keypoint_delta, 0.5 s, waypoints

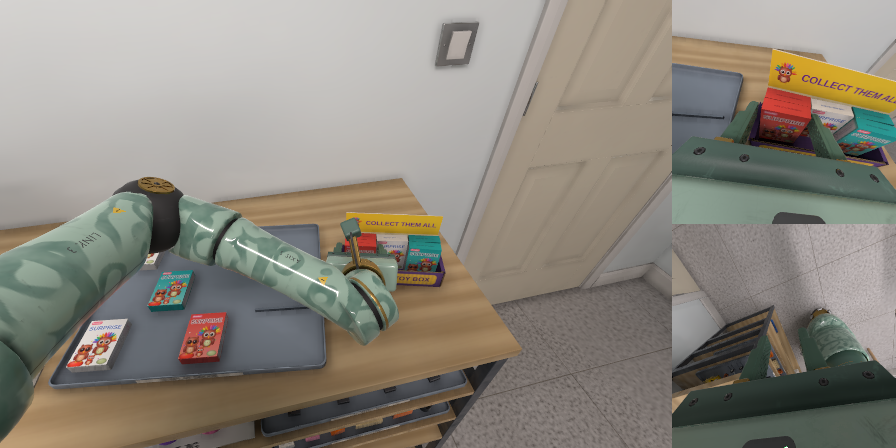R 459 409 146, 0 100 0, 8 0 -100, 39. L 45 436 423, 5 43 90, 100 0 -6, 68. Base. Head 22 41. Camera 507, 0 66 75, 100 0 0

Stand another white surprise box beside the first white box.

R500500500 L449453464482547480473544463 B500500500
